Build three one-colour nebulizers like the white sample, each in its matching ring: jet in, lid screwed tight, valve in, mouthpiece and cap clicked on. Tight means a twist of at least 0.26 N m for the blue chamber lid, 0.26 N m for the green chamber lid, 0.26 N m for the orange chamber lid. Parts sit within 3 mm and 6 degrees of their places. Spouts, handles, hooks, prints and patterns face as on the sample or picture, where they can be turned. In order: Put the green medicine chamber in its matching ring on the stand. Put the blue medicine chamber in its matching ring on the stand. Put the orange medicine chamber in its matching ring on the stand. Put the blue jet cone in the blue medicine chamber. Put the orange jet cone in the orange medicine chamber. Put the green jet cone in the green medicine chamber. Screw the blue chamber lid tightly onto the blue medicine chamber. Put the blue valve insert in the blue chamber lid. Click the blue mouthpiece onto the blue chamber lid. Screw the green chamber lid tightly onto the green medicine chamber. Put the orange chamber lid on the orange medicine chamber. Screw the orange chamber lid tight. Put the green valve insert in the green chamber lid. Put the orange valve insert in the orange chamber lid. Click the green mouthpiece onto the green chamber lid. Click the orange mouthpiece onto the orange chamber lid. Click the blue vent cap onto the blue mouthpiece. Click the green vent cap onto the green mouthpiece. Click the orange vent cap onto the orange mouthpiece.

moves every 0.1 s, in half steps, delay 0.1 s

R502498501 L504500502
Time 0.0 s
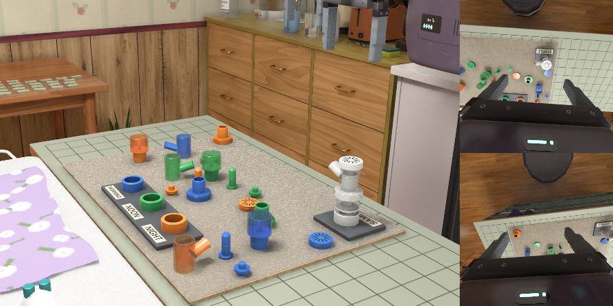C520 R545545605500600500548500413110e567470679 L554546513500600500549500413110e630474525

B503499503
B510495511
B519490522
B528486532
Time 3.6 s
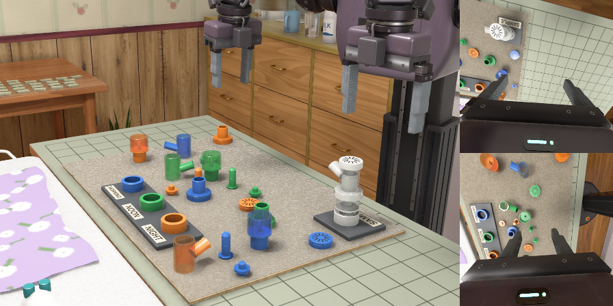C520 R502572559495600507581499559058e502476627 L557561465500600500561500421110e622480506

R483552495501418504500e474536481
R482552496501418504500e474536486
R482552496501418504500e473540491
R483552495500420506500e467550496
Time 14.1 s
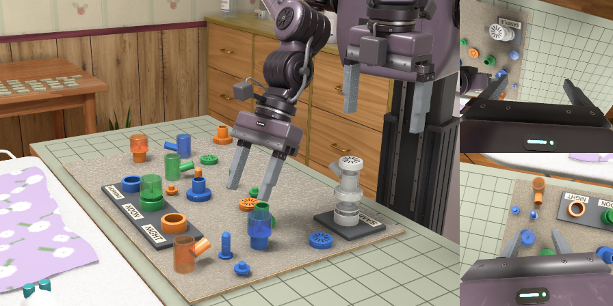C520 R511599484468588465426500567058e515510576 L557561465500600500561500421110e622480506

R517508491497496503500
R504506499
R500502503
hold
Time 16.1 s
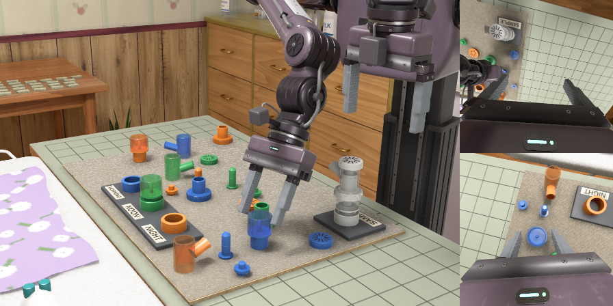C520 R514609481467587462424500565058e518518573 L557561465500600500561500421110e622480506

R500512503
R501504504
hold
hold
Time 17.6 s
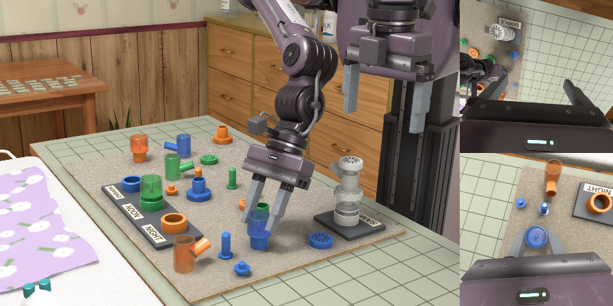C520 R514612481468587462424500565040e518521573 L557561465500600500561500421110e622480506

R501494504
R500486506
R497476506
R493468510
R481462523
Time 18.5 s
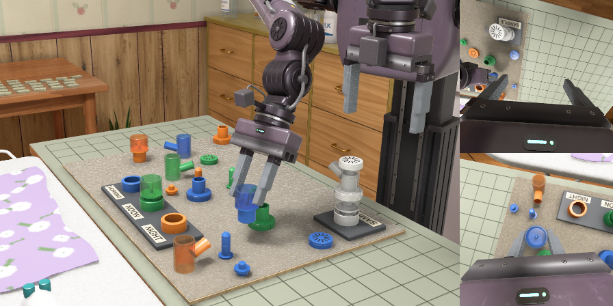C520 R507602488468587462424500565040e509512580 L557561465500600500561500421110e622480506

R426470576
R426470576
R425470578
R425474578
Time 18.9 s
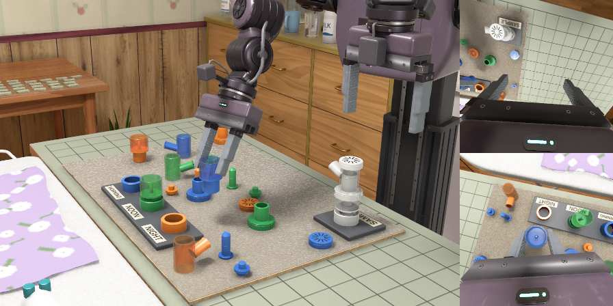C520 R491595504468587462424501565040e496506597 L557561465500600500561500421110e622480506

R426478576
R428490575e474494573
R430504572e478502568
R437520565e476528563
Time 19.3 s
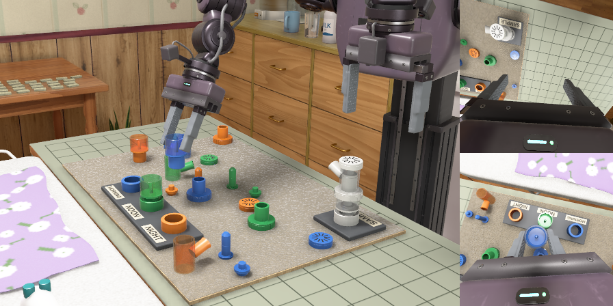C520 R474591520468587462424501565040e488503616 L557561465500600500561500421110e622480506

R446532556e477542553
R458536543e485534533
R472530529500500503500e493518518
R488520516
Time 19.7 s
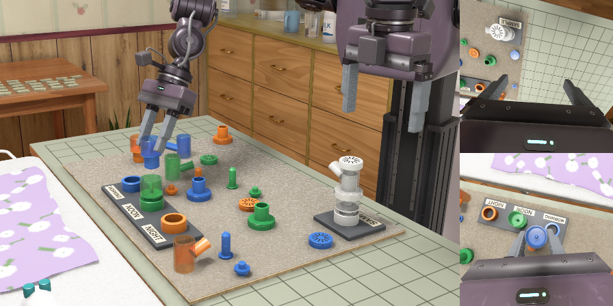C520 R462597532468587462424501565040e484509628 L556560465500600500561500421110e622480506

R497510506
R501504504500500500500
R503500503
hold
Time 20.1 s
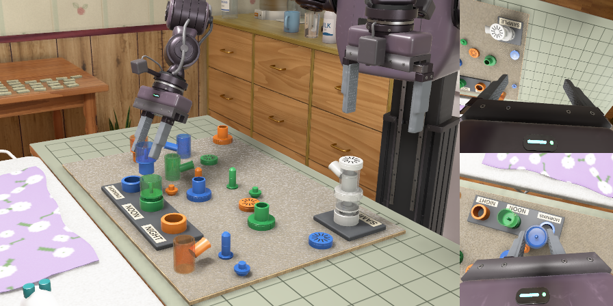C520 R460601534467586462424500565040e483510630 L557561465500600500561500421110e622480506

hold
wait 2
R504498499
hold
R503498500
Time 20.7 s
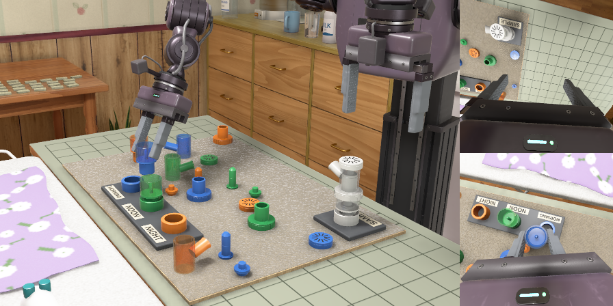C520 R460601534467587462424500565040e483510630 L557561465500600500561500421110e622480506

hold
hold
R497498503
R490500504e497514500
R480502506e494524506
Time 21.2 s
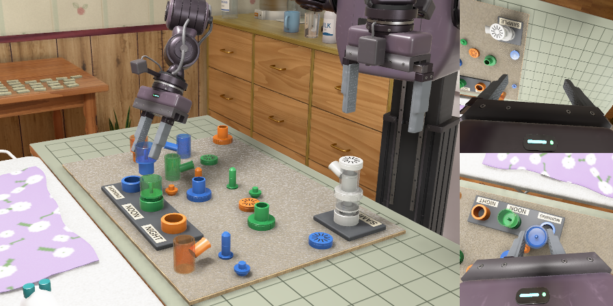C520 R459600534467587462424500565040e483510630 L557561465500600500561500421110e622480506

R473504508
R473506507
R479508507
R489508503
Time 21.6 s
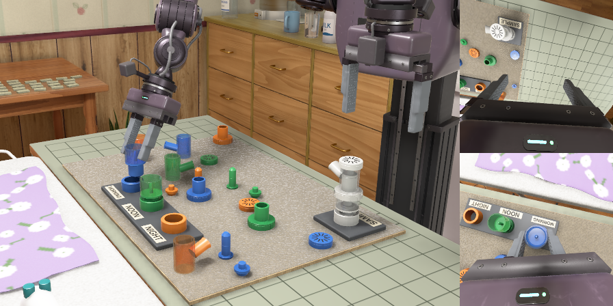C520 R454602535467587462424500565040e482514631 L556561465500600500561500421110e622480506

R497510503
R501512501
R501514501
R503518500
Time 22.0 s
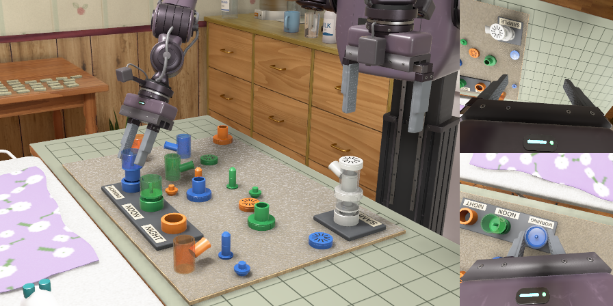C520 R452605536467587462424500565040e482515631 L557561465500600500561500421110e622480506

R503520500
R503516503
R501508501
R501504501
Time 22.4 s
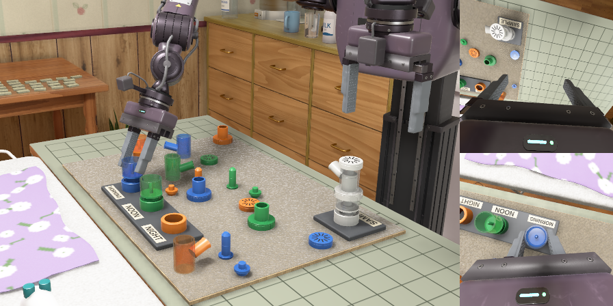C520 R452609535467587462424500565040e482517630 L557561465500600500561500421110e622480506

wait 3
R503498503500500500514
hold
hold
R503498500
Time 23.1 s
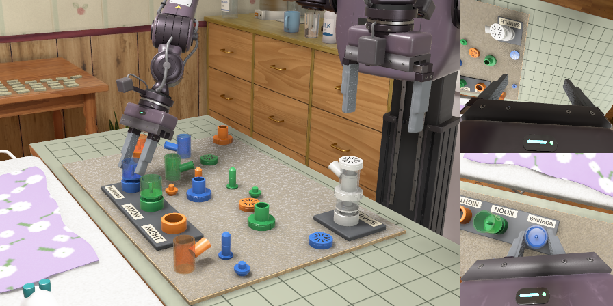C520 R452610536467587462424500565040e482518630 L557561465500600500561500421110e622480506

hold
hold
R501494501
R501488501
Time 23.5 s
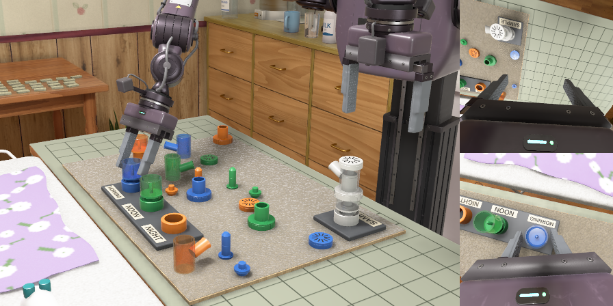C520 R452610535467587462424500565054e482518630 L557561465500600500561500421110e622480506

R503476503
R503464503
R502456513501500499500
R501456531
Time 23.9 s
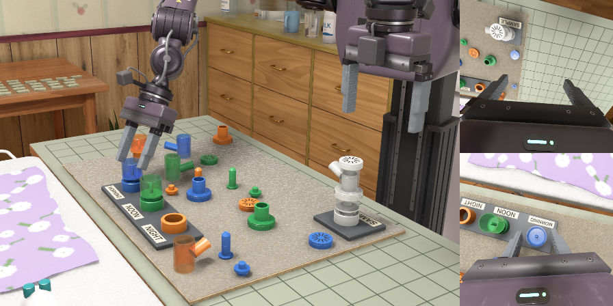C520 R452605536467587462424500565054e482516632 L557561465500600500561500421110e622480506

R498464554504500496504
R497478581507500493500e504488557
R496490599508500494500
R497500609510500493500
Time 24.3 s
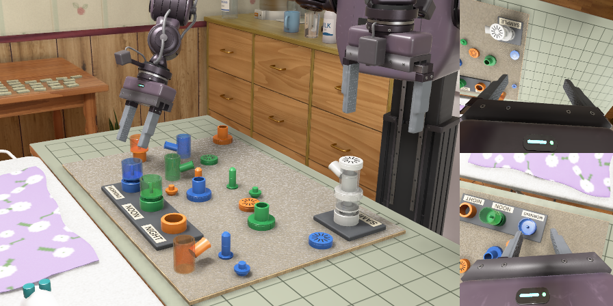C520 R452598547470589465424501565054e483513642 L557561465500600500561500421110e622480506

R496506610510500493500e511528578
R495506606510500493500
R496510593508500491500
R498510568506500494500
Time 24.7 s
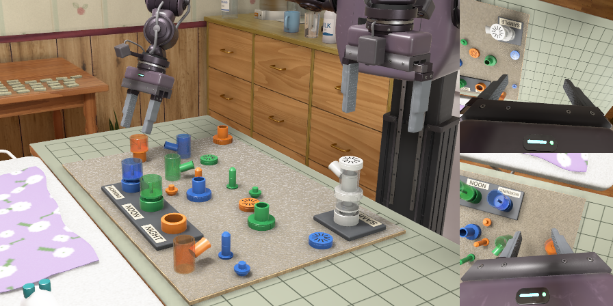C520 R450599571475592471424500565058e486517661 L557560465500600500561500421110e622480506

R501510542504500499500
R502508521503500500500
R502504507
hold
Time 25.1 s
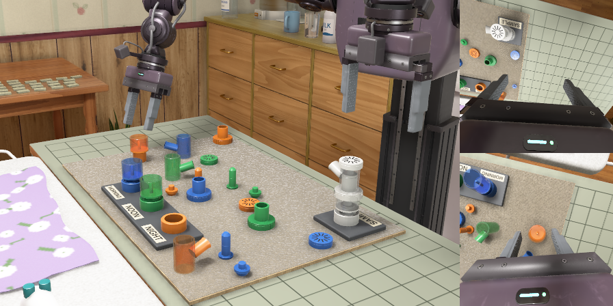C520 R450601581478594473424500565058e488520669 L557560465500600500561500421110e622480506

R503498500
hold
hold
R503504500
R504514499
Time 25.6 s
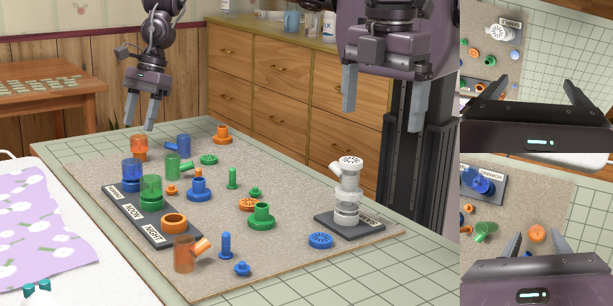C520 R450602581478594474424500565058e488520669 L556560465500600500561500421110e622480506

R503524500
R503532500
R503534500
R503532500
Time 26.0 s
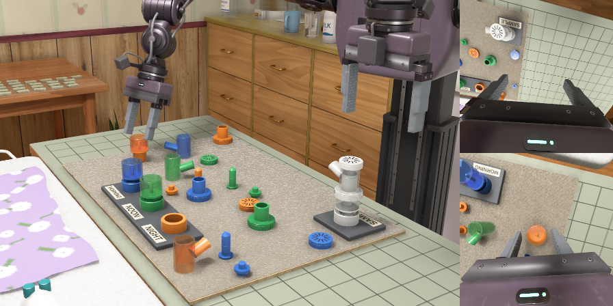C520 R450608581478594474424500565058e488521668 L556561465500600500561500421110e622480506

R503522500500500500500
R503512500
R503504500
hold
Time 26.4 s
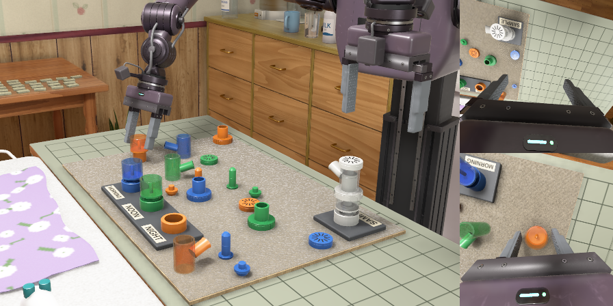C520 R450613581478594474424500565058e487522666 L556561465500600500561500421110e622480506

hold
R503498500500500500479
hold
hold
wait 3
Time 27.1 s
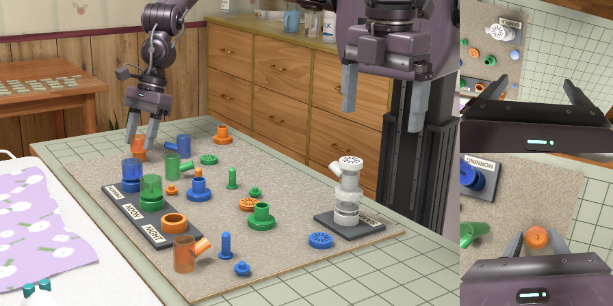C520 R450613581478594474424500565045e487522666 L556561465500600500561500421110e622480506

hold
hold
R503490500500500500496
R503484500
R506474497
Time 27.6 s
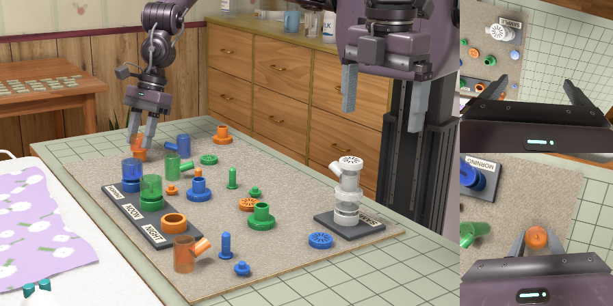C520 R450612581478594474424500565041e487522666 L556561465500600500561500421110e622480506

R507466490
R511458472
R518454450
R524456429
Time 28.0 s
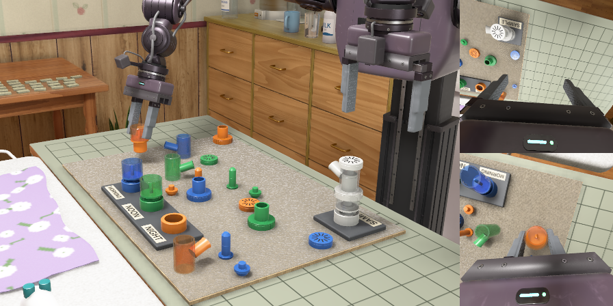C520 R451604576478594474424501565040e487520665 L556560465500600500561500421110e622480506

R528458413
R532460406
R534460402
R535464400
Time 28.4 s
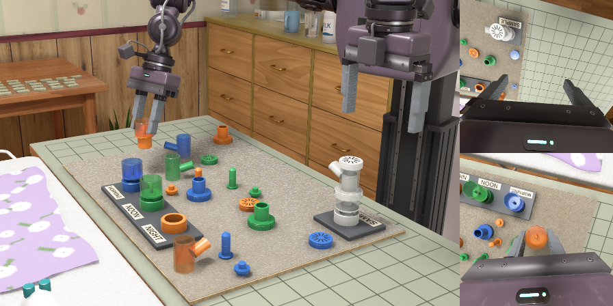C520 R457596557478594474424500565040e483515650 L556561465500600500561500421110e622480506

R535468400
R535474400
R535480398
R535486398
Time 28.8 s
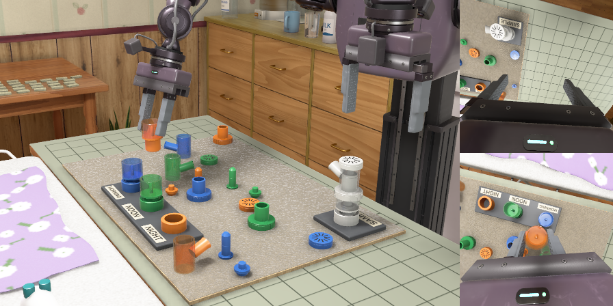C520 R464590535478594474424500565040e483511628 L557561465500600500561500421110e622480506

R535492398
R534502399
R531514405
R528528416
